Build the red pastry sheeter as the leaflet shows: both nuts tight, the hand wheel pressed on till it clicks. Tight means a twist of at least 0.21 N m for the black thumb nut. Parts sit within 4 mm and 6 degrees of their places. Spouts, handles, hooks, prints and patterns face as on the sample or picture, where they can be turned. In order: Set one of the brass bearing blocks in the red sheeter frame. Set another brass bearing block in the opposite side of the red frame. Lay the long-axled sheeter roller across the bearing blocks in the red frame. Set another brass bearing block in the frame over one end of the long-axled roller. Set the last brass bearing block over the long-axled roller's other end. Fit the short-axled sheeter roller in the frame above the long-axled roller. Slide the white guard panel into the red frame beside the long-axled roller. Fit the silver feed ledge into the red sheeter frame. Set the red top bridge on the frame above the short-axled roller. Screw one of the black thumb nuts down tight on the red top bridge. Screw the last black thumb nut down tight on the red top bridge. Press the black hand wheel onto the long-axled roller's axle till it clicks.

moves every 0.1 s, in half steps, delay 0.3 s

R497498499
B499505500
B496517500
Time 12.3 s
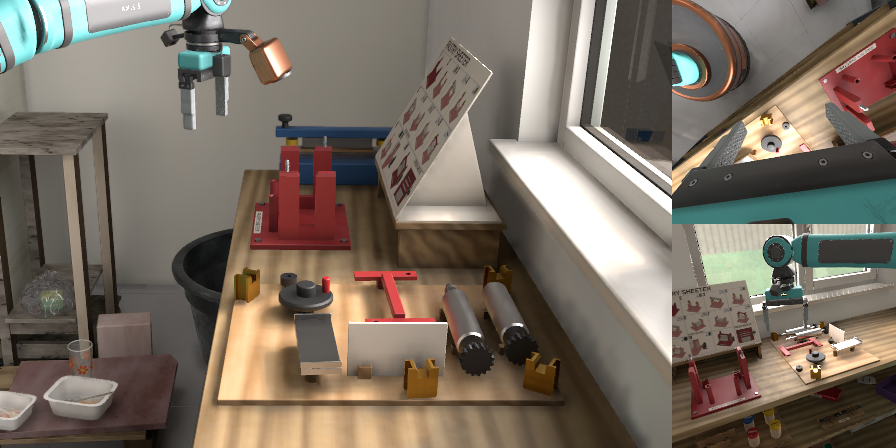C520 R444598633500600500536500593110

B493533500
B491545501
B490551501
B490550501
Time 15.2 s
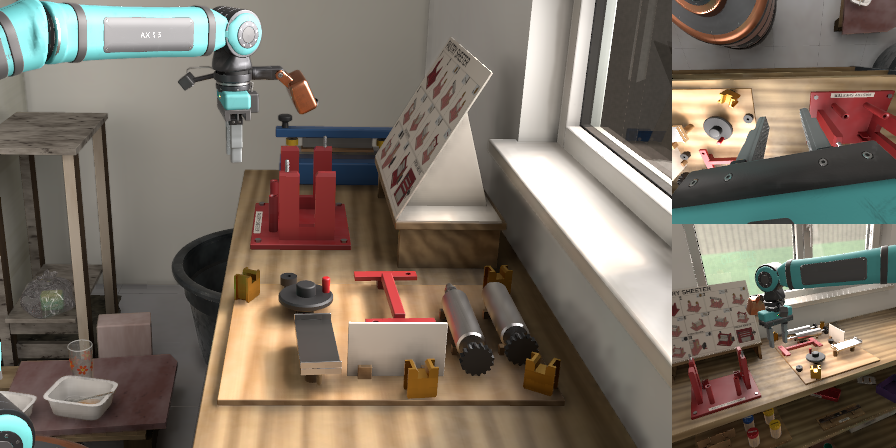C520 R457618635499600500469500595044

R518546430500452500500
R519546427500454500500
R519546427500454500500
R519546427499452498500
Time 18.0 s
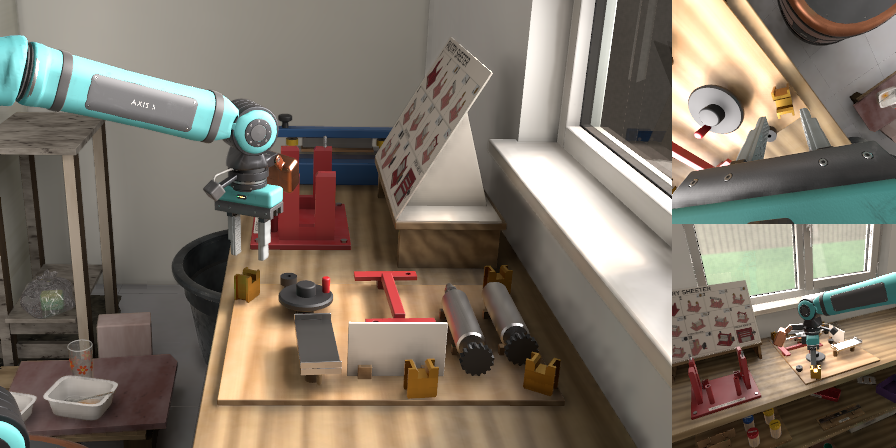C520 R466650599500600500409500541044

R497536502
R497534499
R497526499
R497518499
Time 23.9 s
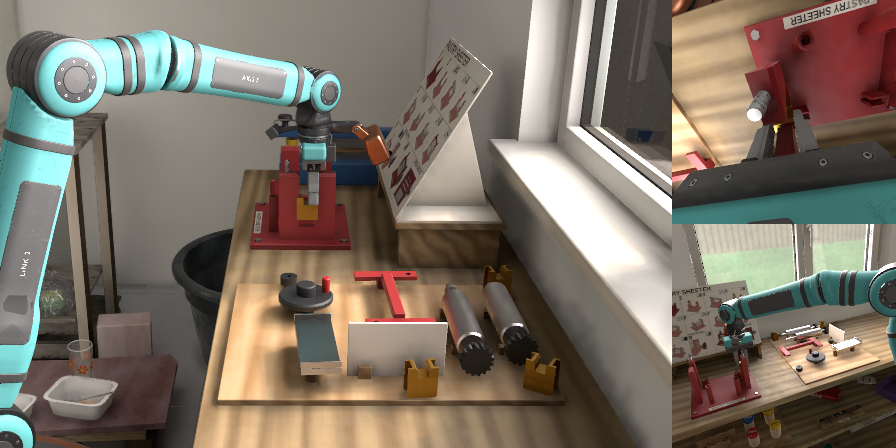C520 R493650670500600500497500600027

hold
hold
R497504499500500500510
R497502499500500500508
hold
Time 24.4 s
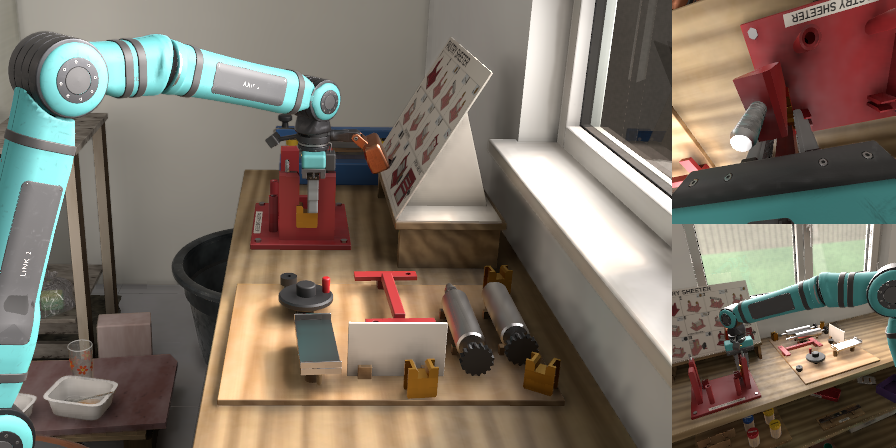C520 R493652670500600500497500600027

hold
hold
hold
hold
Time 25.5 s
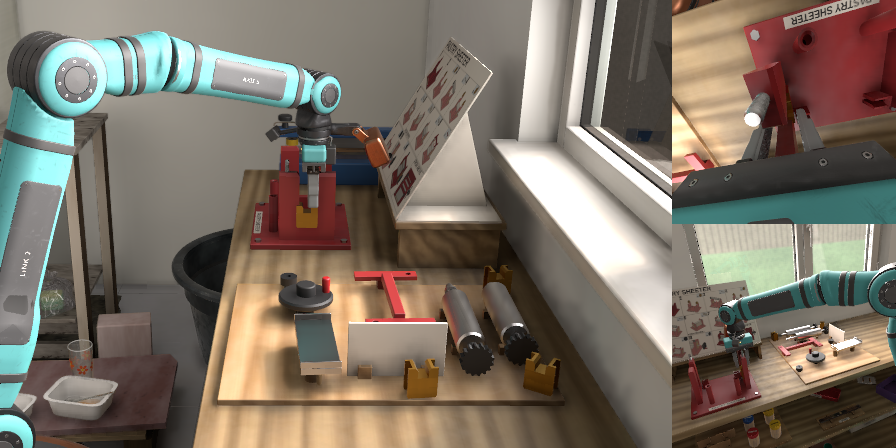C520 R493643670500600500497500600035

R511432453500500500508
R520464417500498500500
R527486392
R533502374
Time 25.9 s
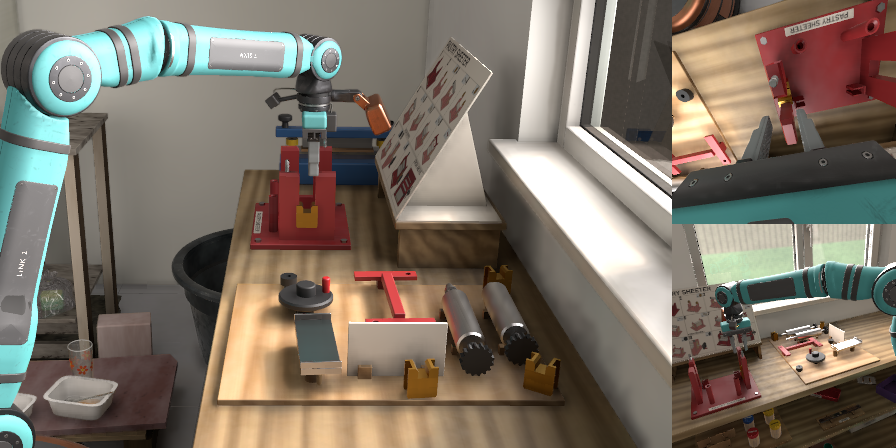C520 R494628666500600500497500600039

R534508369500498500500
R533510367
R533510367499498498500
R533510367499498498500
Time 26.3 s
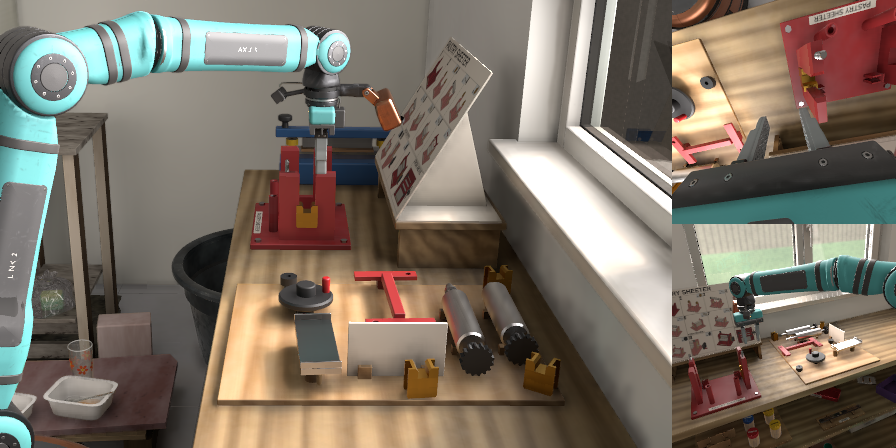C520 R499627647500600500495500600043

R534510369499496498500
R536510368
R535510366
R535510366
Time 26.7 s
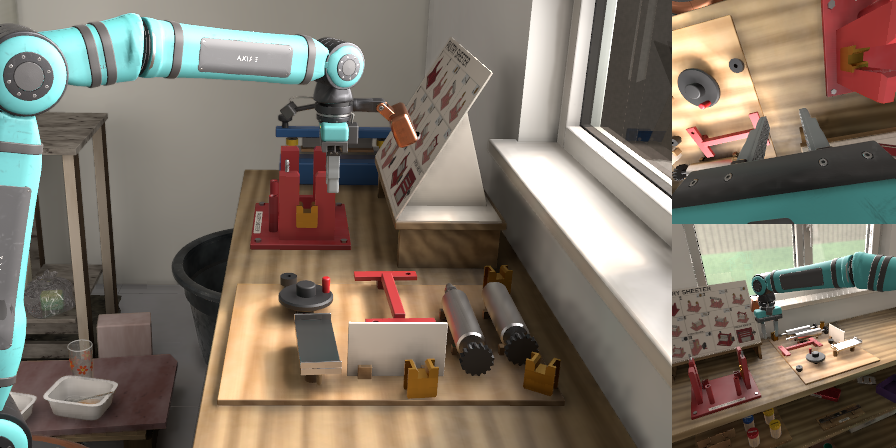C520 R504629628500600500494500600043

R533510367499498498500
R534510369
R534510369500496500500
R536510368
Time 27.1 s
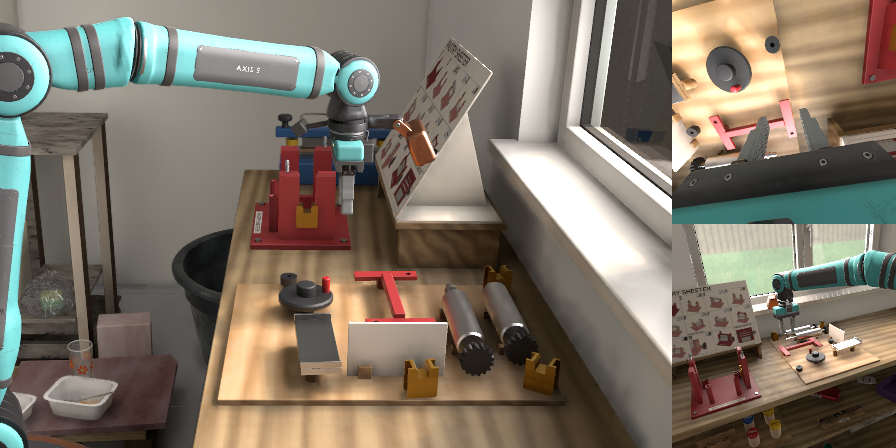C520 R510631602500600501493499600043

R535510366
R535510366497498499500
R533510367497498499500
R534510369
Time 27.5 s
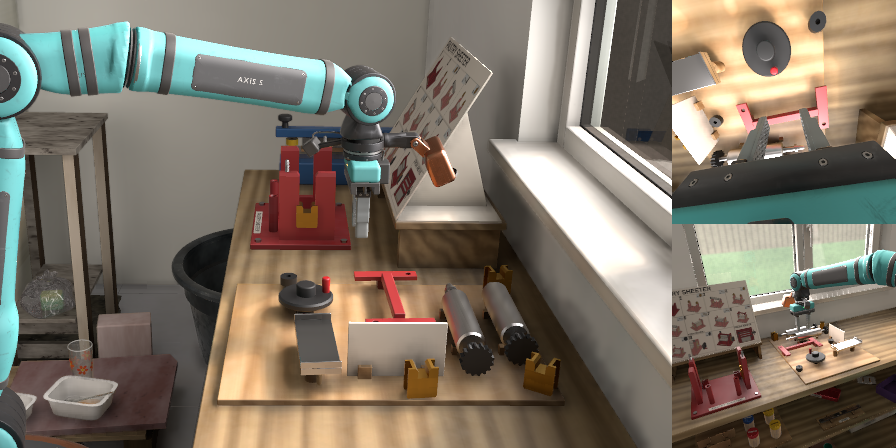C520 R516633583500600501491499600043

R536510368499498498500
R536510368499496498500
R535508366
R534510369
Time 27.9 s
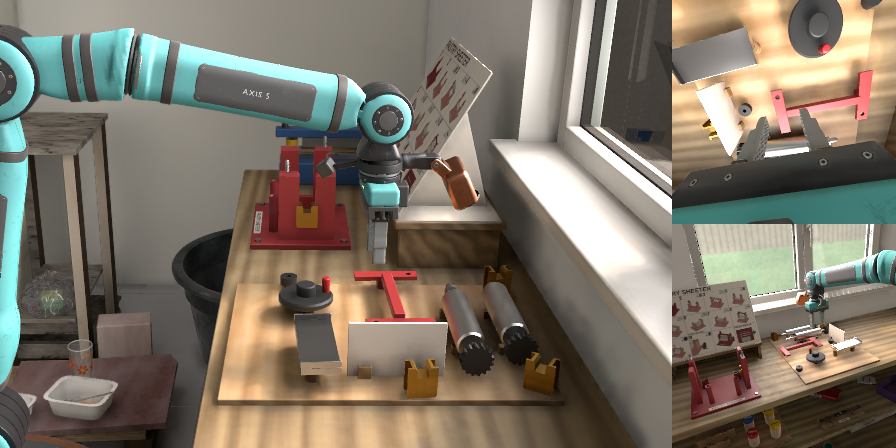C520 R522636558500600501490499600043

R534514371498498501500
R529526383
R525538400
R518556426499498498500
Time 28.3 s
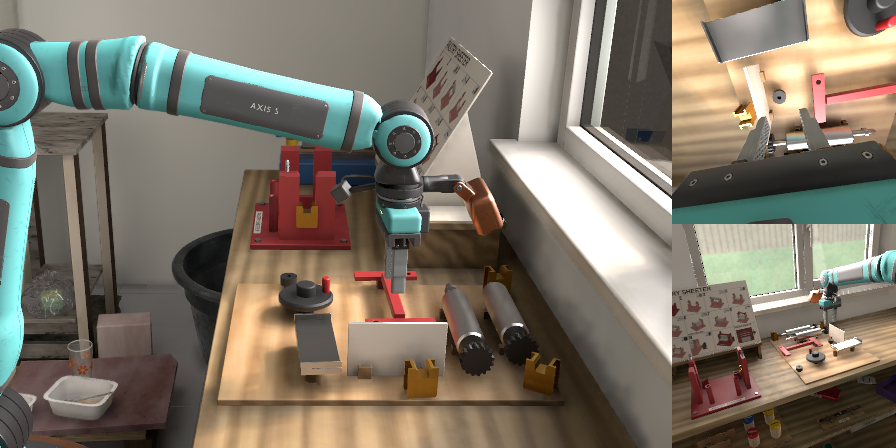C520 R528638535500600501489499599043

R512566450
R507560472
R502546487
R500526496
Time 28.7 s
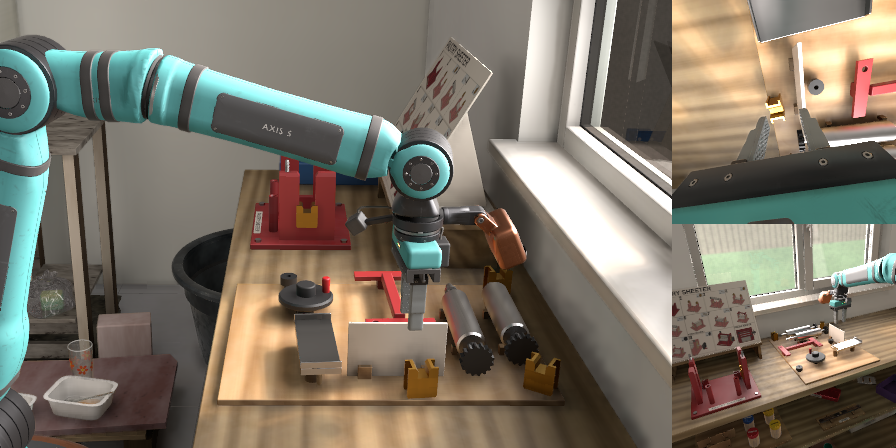C520 R532645522500600501488499599043

hold
hold
R497498499
hold
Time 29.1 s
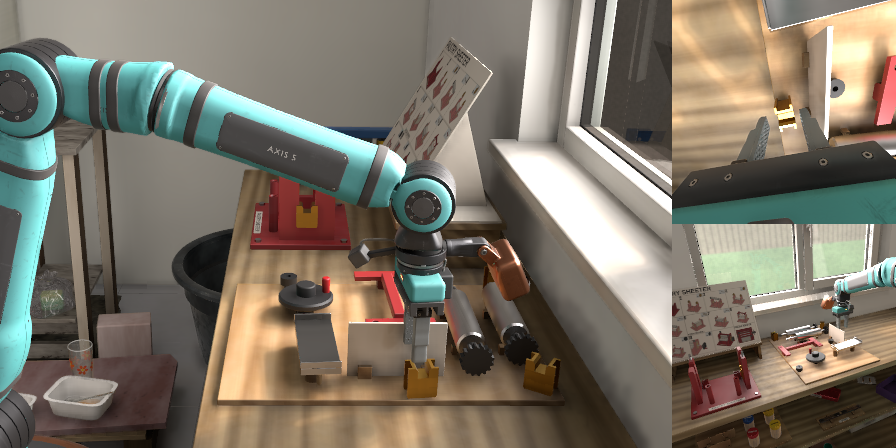C520 R532653519500600500487500599043

hold
R497510499
R498522501
R498532501
R498534501
R499528498
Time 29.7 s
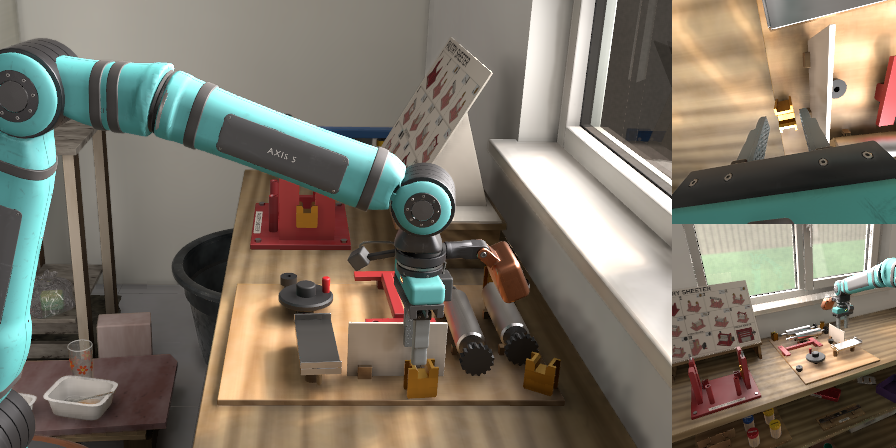C520 R532654519500600500487500599043

R497520499
hold
hold
hold
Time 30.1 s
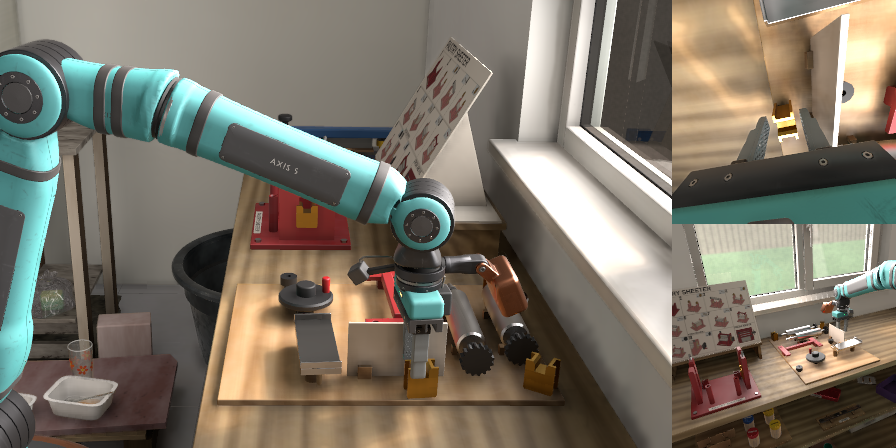C520 R532660519500600500487500599043

R499498498500500500460
R499498498500500500460
R499498498500500500460
R497496499500500500473
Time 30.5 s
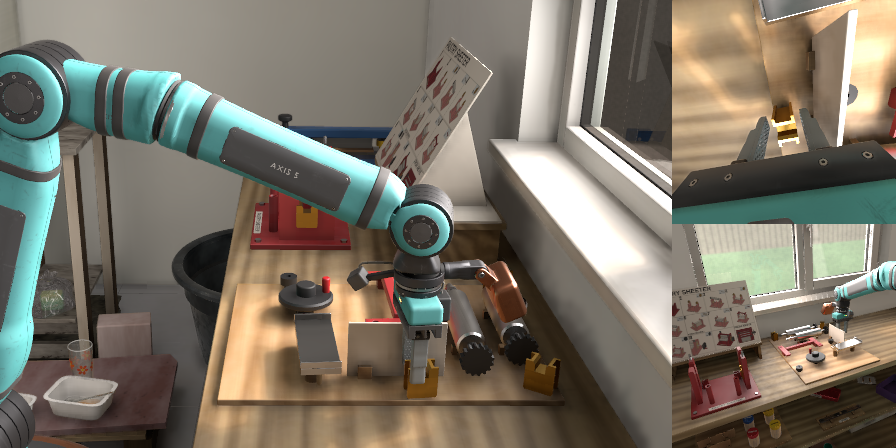C520 R532661519500600500487500599043

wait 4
R498476501
R498452501
R498420501
R497398499
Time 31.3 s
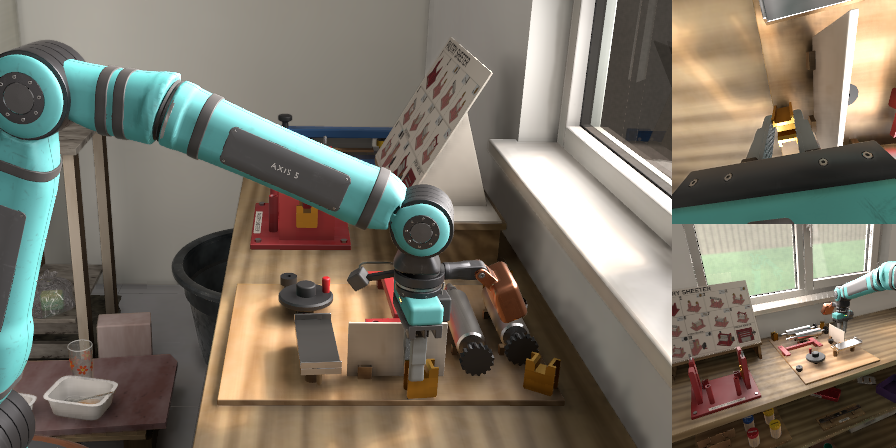C520 R532660519500600500487500599027

R498390504
R495392510
R492402521
R490408530
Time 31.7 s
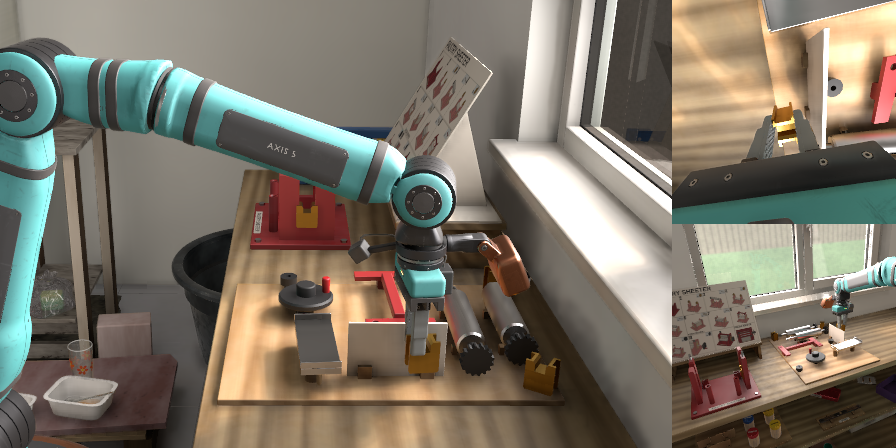C520 R532646520500600500487500599027

R487418541
R485426552
R479438569500502500500
R475446586
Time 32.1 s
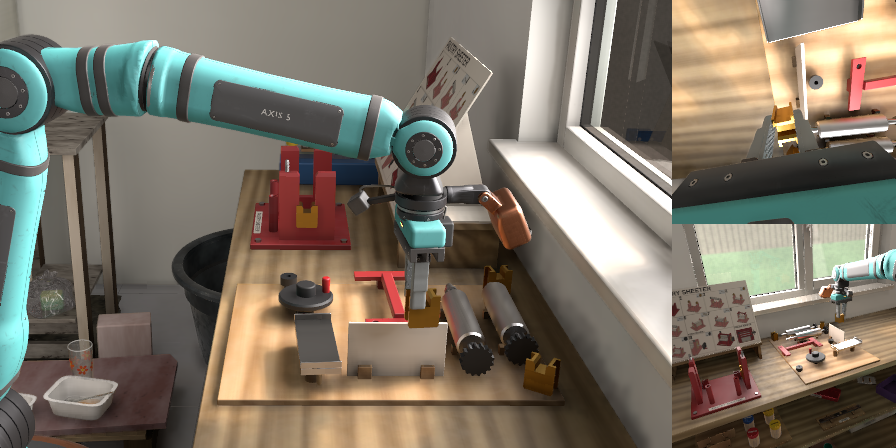C520 R531629525500600500487500599027

R472458604
R468470616
R465480627502502499500
R464488632
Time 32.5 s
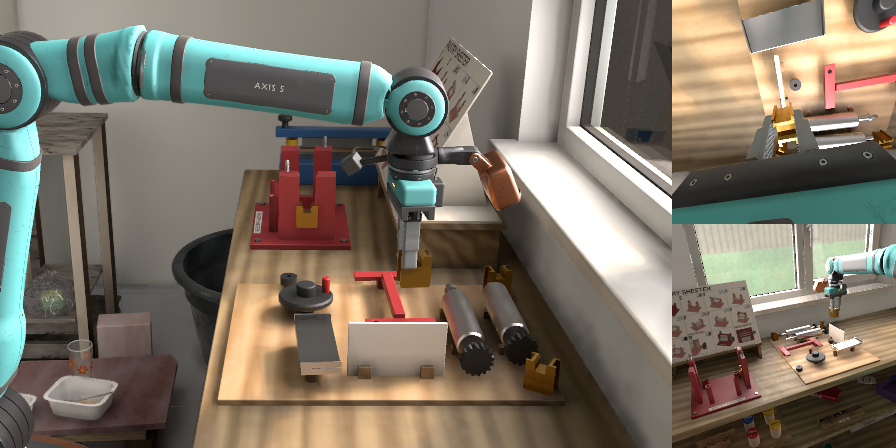C520 R527621540500600500488500599027

R462488636
R462490636
R462490636500502500500
R462492636
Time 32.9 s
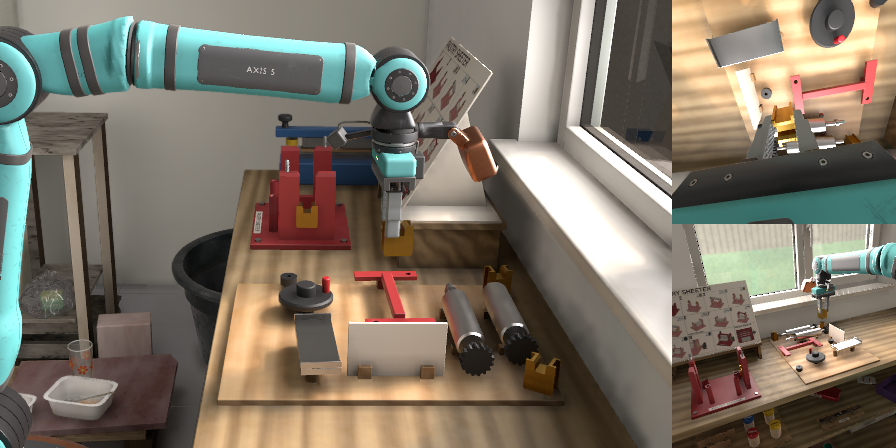C520 R523619560500600500489500599027

R462492636
R462492636502502499500
R463490635
R464490637503502501500
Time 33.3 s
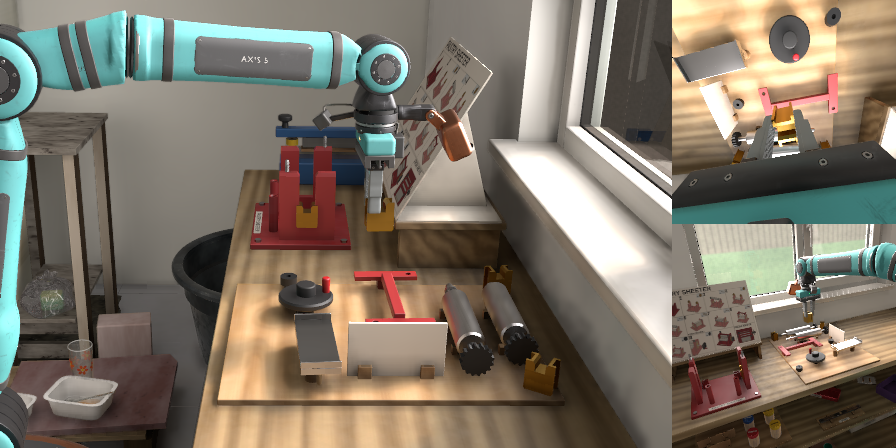C520 R516618586500600499490501599027

R463490638
R463492638502502499500
R462492636502502499500
R462490636
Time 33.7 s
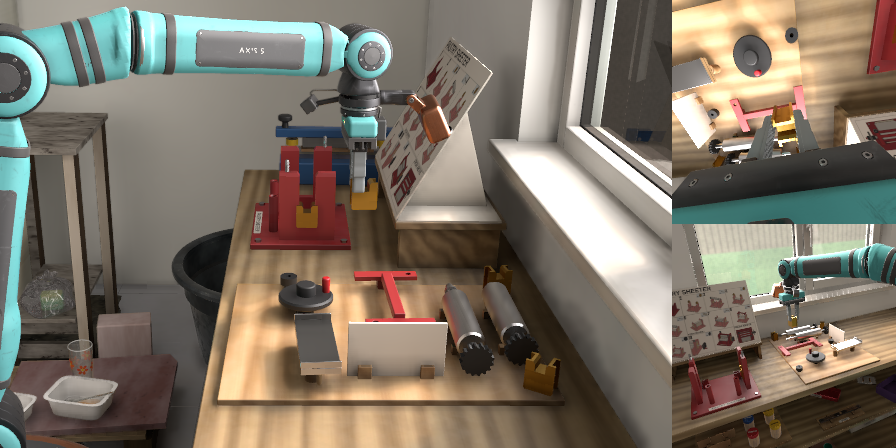C520 R511617606500600500491500600027

R463490638500502500500
R463492638
R463492638500502500500
R463492638503502501500
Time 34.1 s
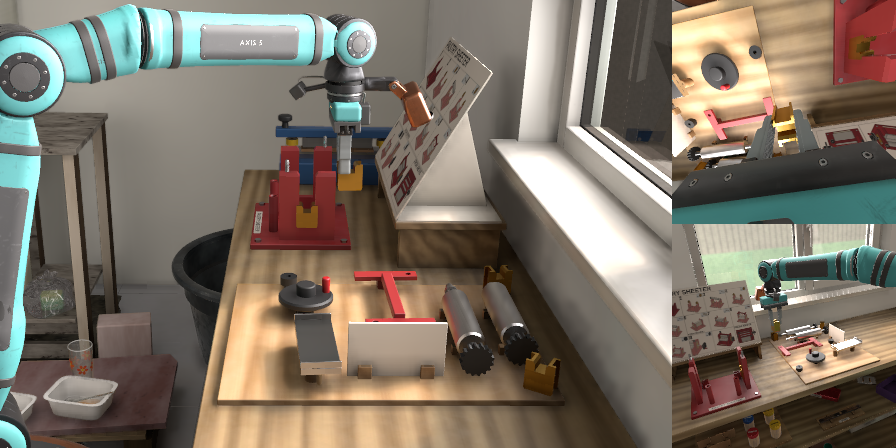C520 R506617630500600500492500600027

R463490638503502501500
R463490638
R462490636500502500500
R462492636
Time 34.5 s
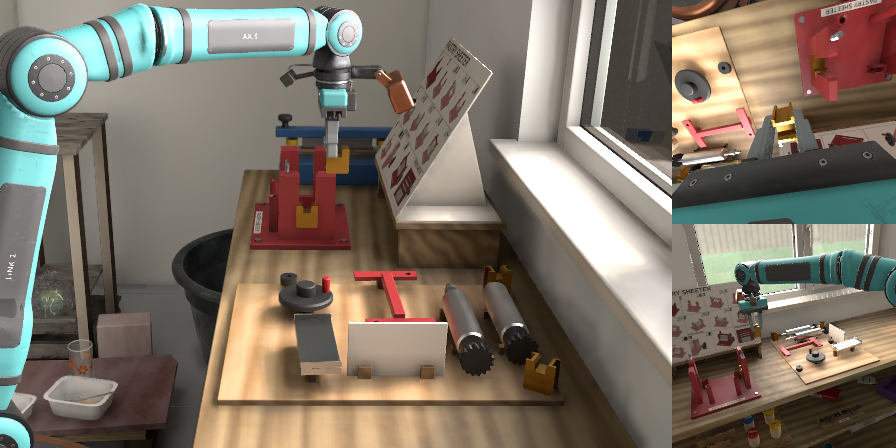C520 R500616653500600500493500600027

R463492635502502499500
R463492635
R463490635
R462490636500502500500
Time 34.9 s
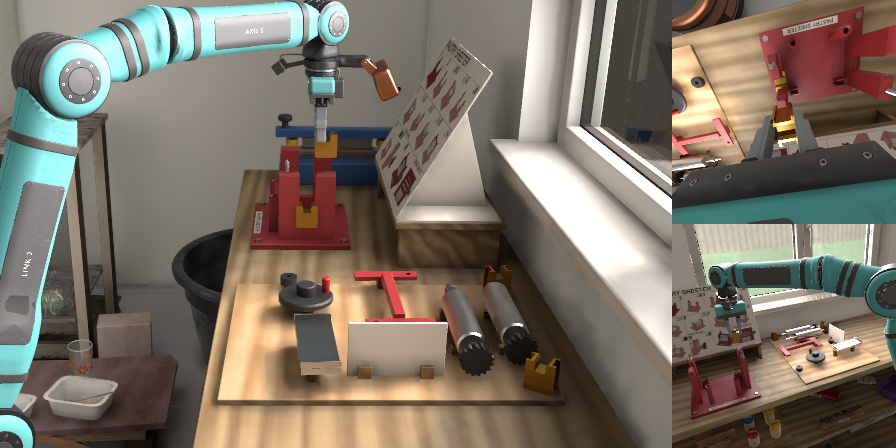C520 R494615677500600499494501600027

R462490636
R464496632
R469510610503502501500
R476526583
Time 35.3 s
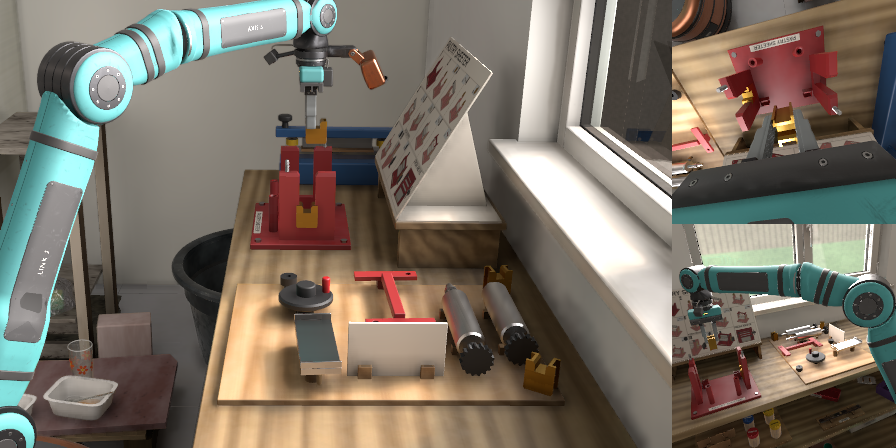C520 R489614700500600499495501600027

R483534548
R490532522
R495520508
hold
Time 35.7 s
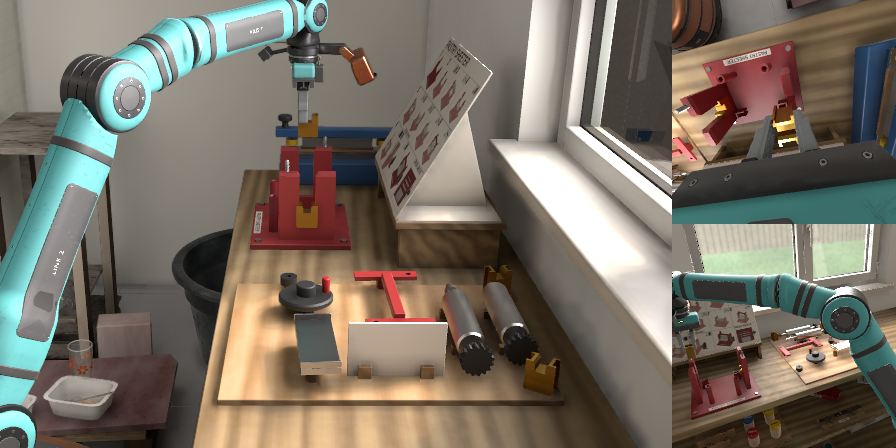C520 R485618716500600500496500600027

hold
R497496499499500498500
hold
hold
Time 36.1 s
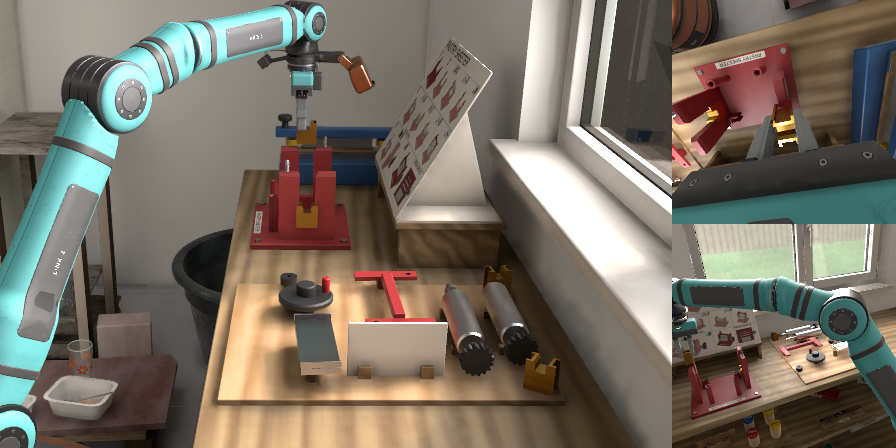C520 R485621718500600501496499600027

hold
R499502498
R497512499
R497518499
R497518499
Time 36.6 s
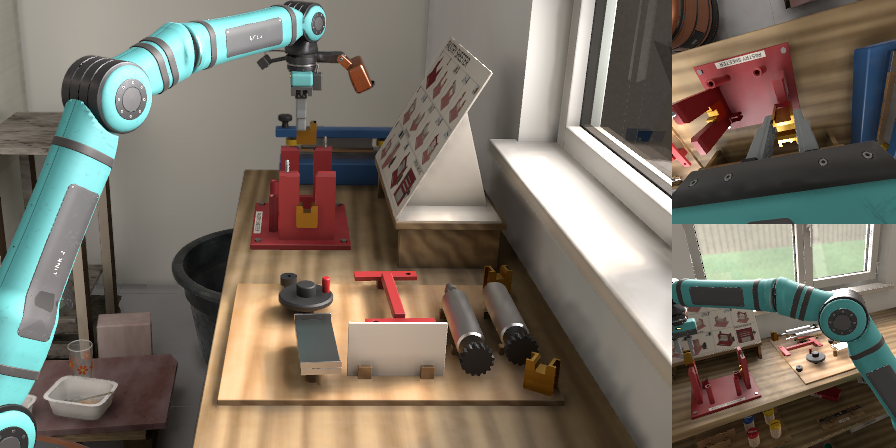C520 R485621718500600500496500600027

R496520498
R499524498
R499534498
R497546499
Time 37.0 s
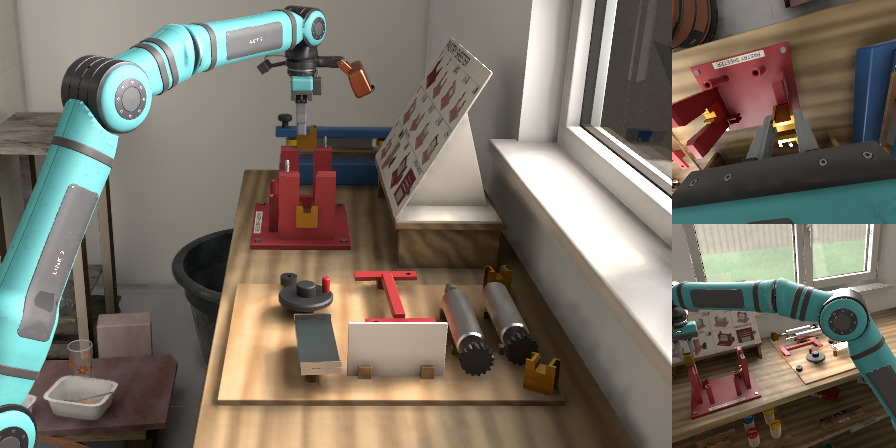C520 R485625718500600500496500600027

R497554499
R497554499
R497556499
R497556499
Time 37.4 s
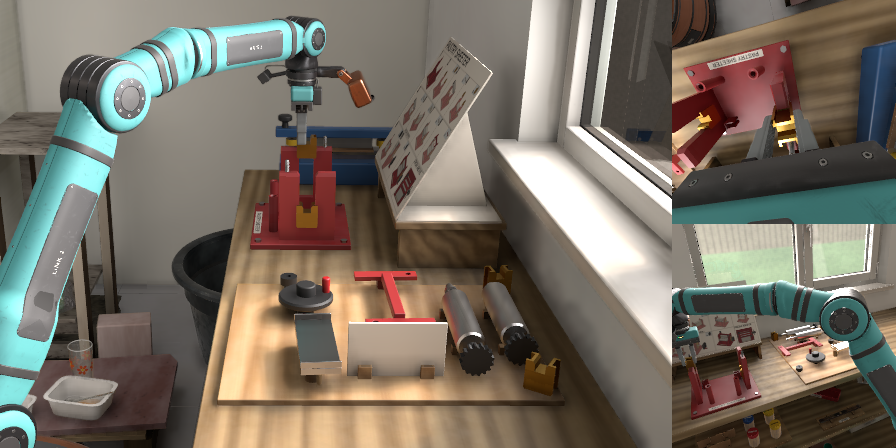C520 R485633718500600500496500600027

R497556499
R497554499
R499548498
R497542499
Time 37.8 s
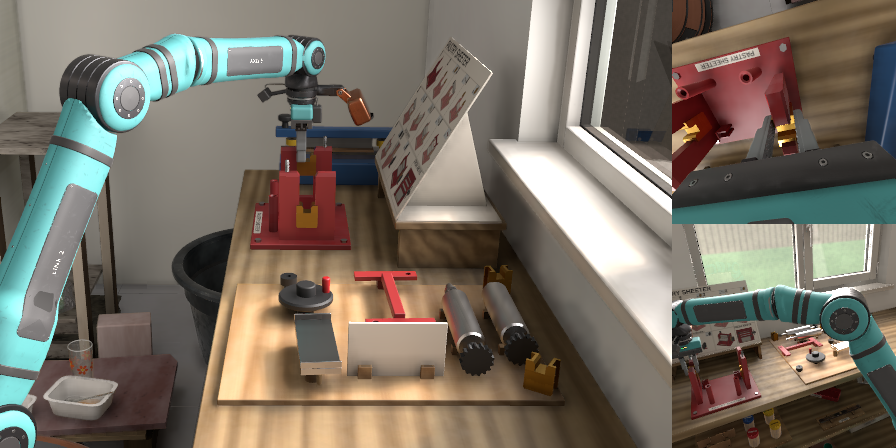C520 R485642718500600500496500600027

R497530499
R497518499
R499506498
hold
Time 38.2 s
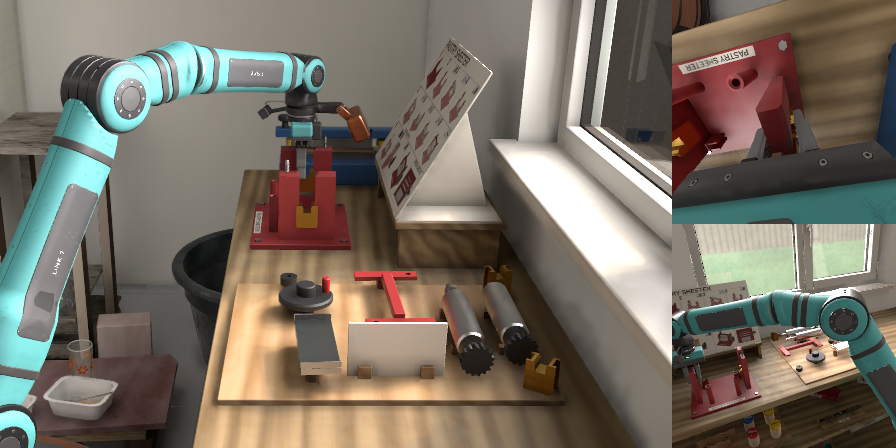C520 R485652718500600500496500600027

hold
R497500499500500500510
R497498499500500500508
hold
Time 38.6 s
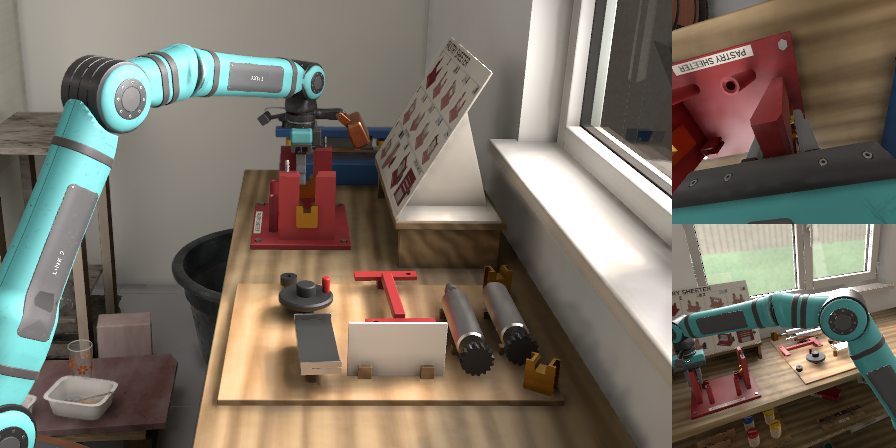C520 R485653718500600500496500600027

hold
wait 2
R497478499
R497454499
R498424497
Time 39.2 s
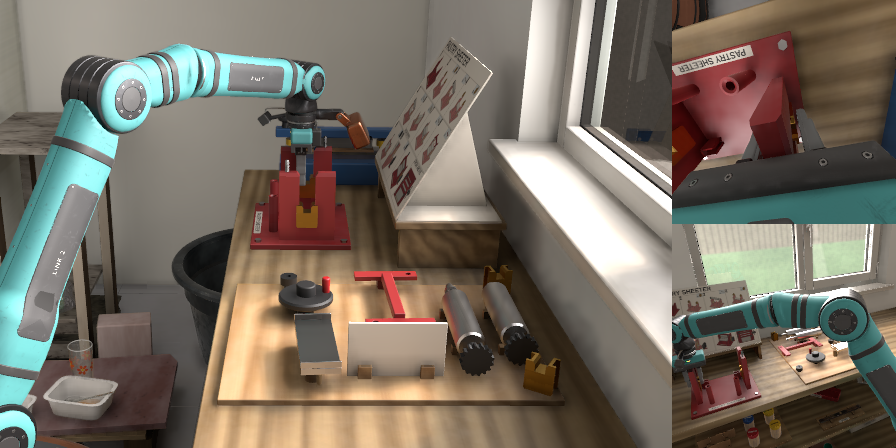C520 R485653718500600500496500600035

R498402497
R498392497
R500390496
R507408477500494500500
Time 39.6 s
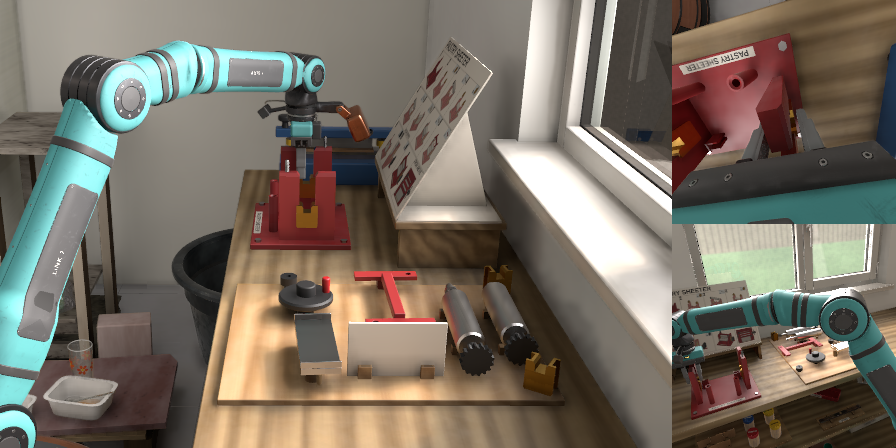C520 R485645718500600500496500600035

R520430452501486497520
R535458420501478497500
R547480396501470494500
R556494381501466494500
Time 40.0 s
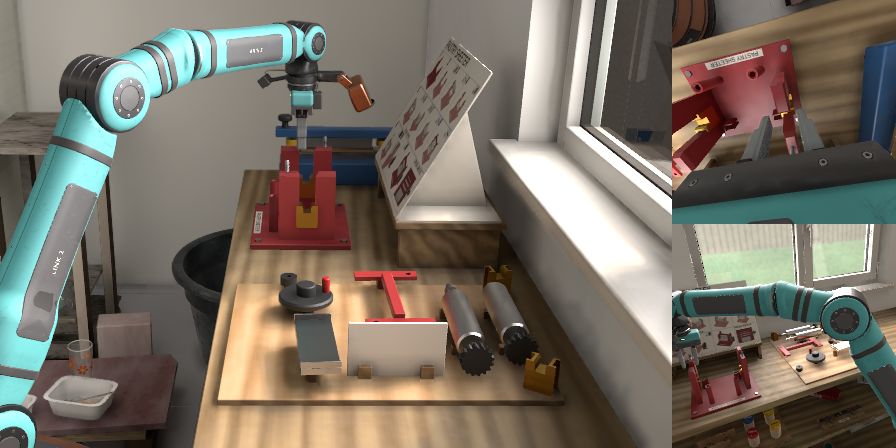C520 R486627714500600500493500600039

R557500376500464493500
R559500374500466493500
R558500373501466494500
R558500373501464494500
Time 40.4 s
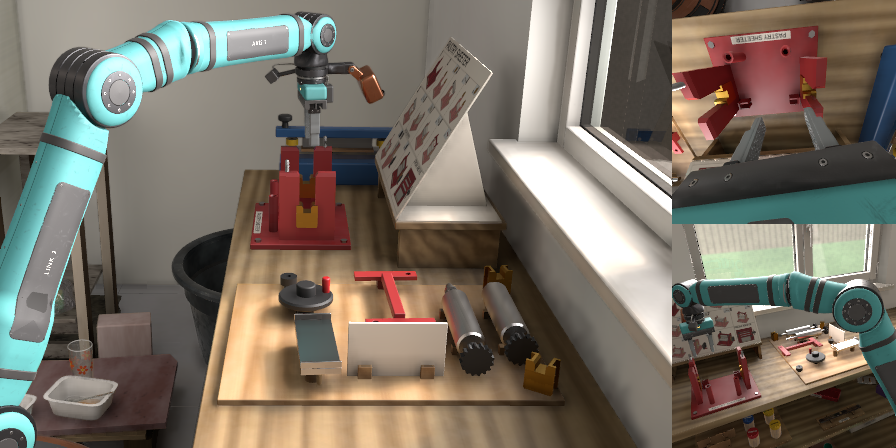C520 R494625699503600501477499597055

R556502374501464494500
R557500376503464493500
R557500376503466493500
R557500376503466493500
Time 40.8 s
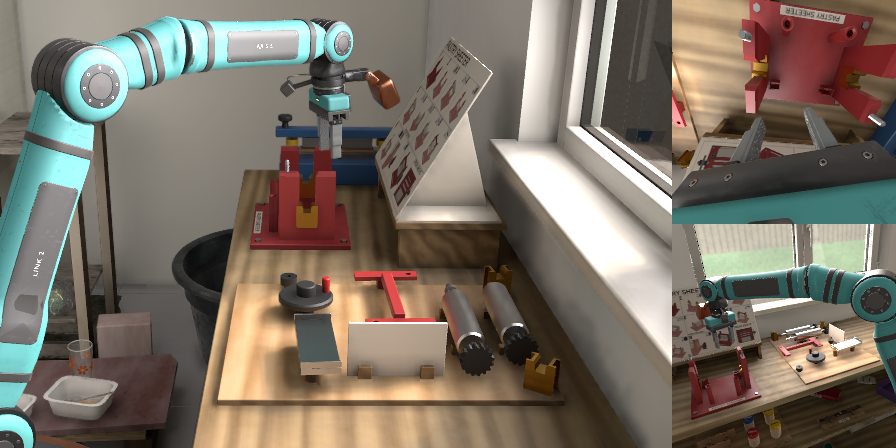C520 R504626677505600503457500590055

R557502376501464494500
R556500377502464496500
R557500376504464495500
R557500376504466495500
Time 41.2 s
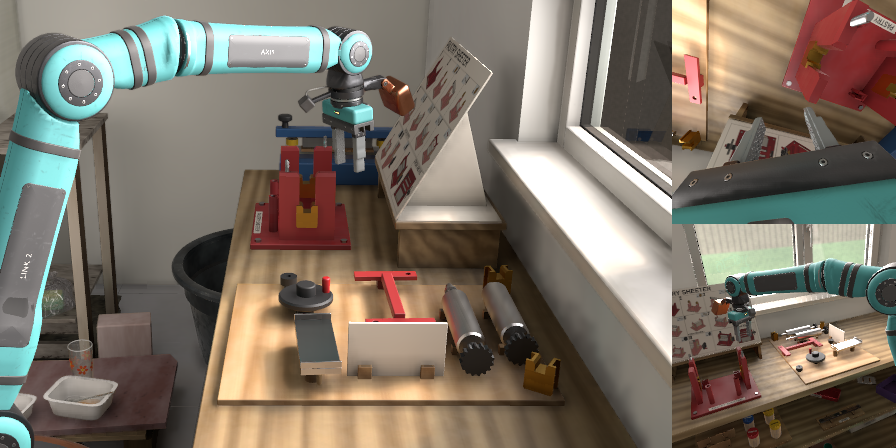C520 R515627654508599507437500578055

R555500375504466495500
R556500377504464495500
R557502376502464496500
R557500376503464498500
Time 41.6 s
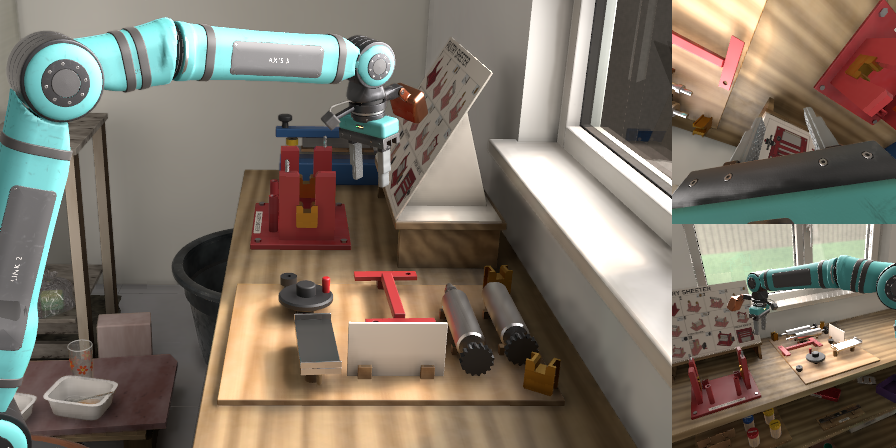C520 R523627635508599510424499565055

R556500374503464498500
R555500375505464497500
R555500375505466497500
R556502377505466497500
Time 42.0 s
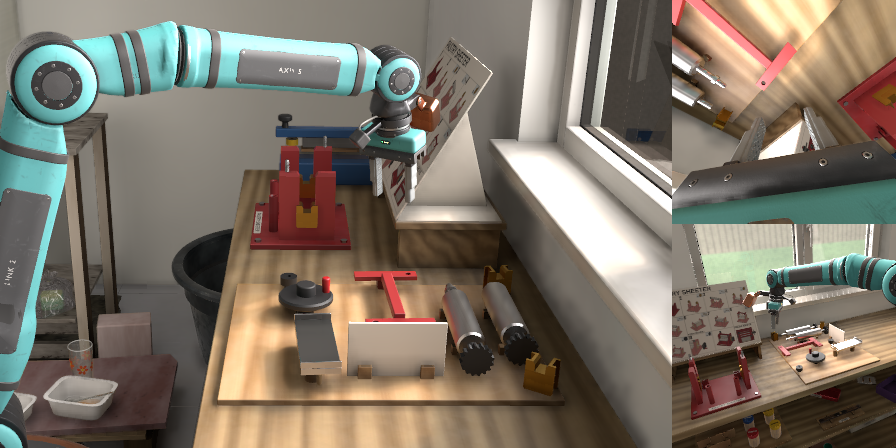C520 R534628612507599515411499545055

R556502377503466498500
R554504378503464498500
R553504380503466498500
R547518389504468500500
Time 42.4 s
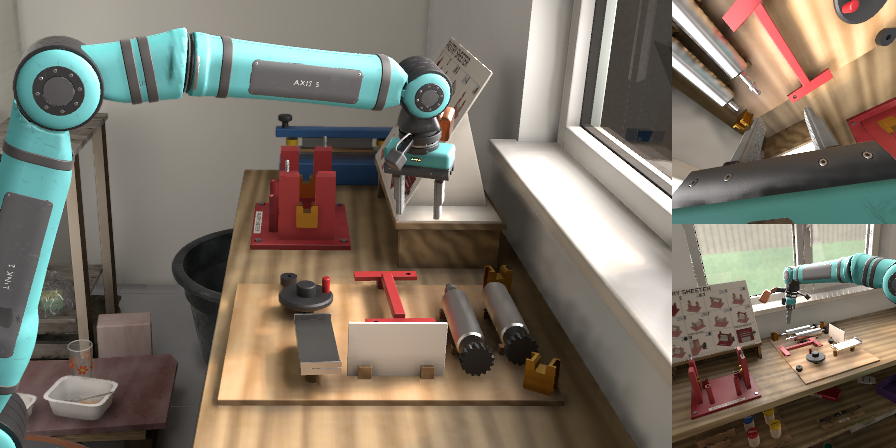C520 R544628590505598520403500526055

R542530401504472500500
R534548418503478501500
R527564434502482499500
R518576453500488500500
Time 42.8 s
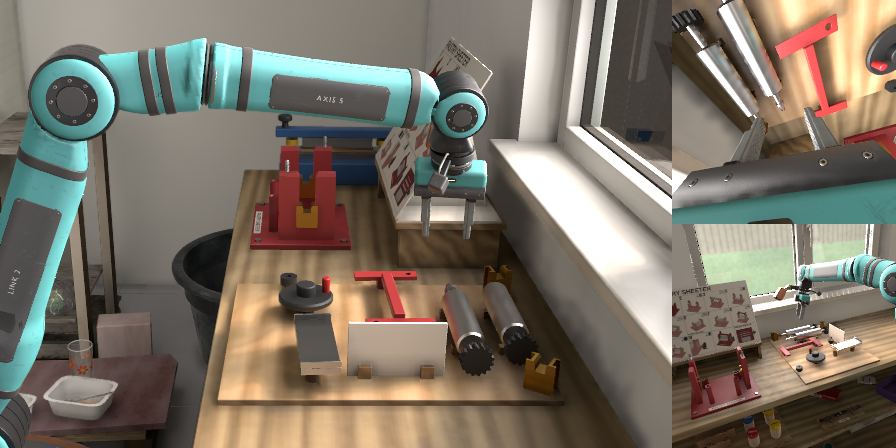C520 R552631571501597523400500506055

R512580469500492500500
R504568483
R499550491
R498528497
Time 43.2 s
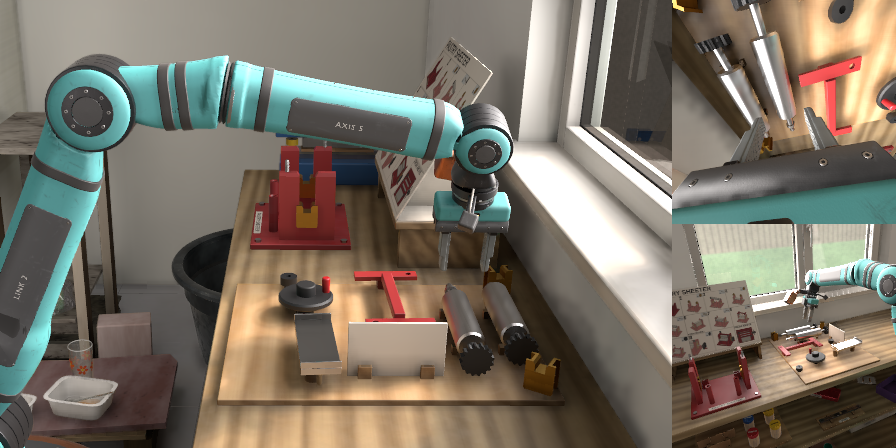C520 R556642563499597524400500498055

R499510498
hold
hold
hold
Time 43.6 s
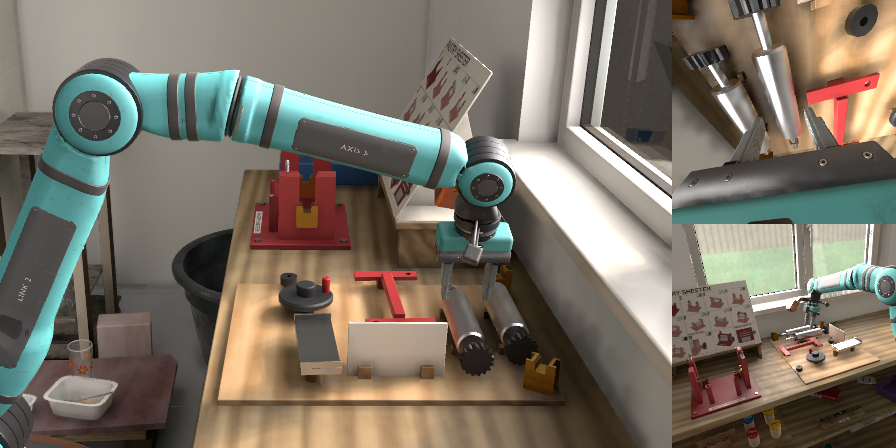C520 R556650561499597524400500497055

R497510499
R499524498
R499536498
R499540498
R497542499
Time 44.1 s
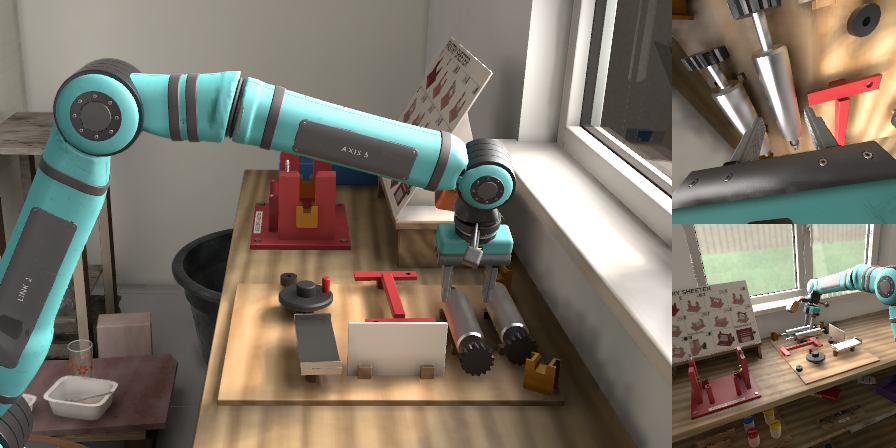C520 R556651561499597524400500497055

R497540499
R497532499
R497522499
hold
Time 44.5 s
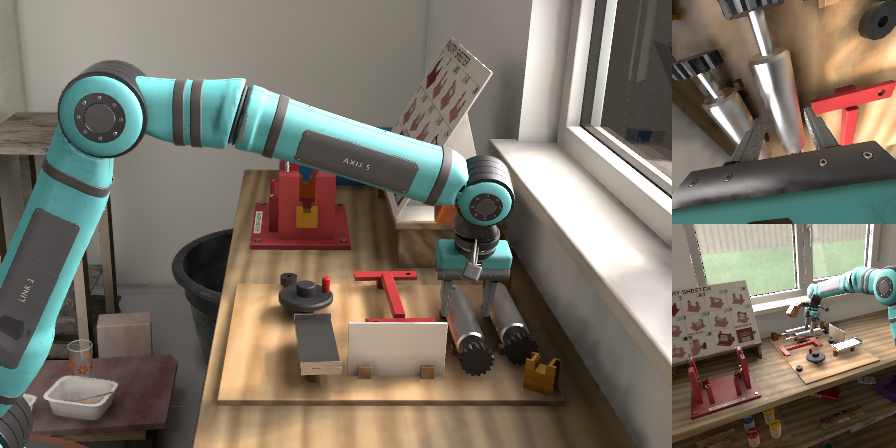C520 R557659561499597524400500497055

hold
hold
R499496498500500500460
R499498498500500500460
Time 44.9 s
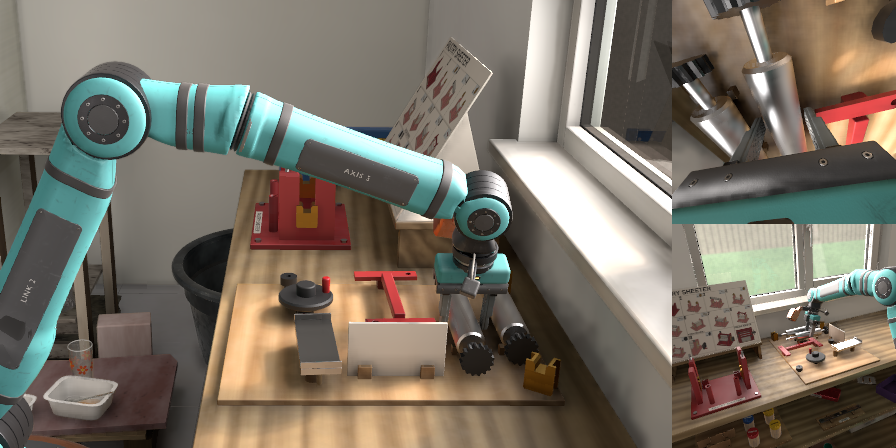C520 R556663561499597524400500497055

R499498498502500499460
R499498498502500499490
R499498498502500499490
R499498498500500500490
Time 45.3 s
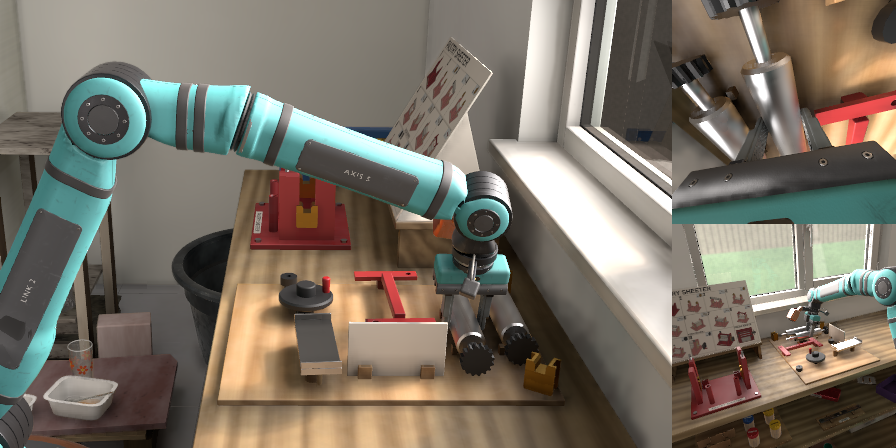C520 R556663561499597524400500497046

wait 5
R497484499
R497468499
R497442499
R497420499
R499400498
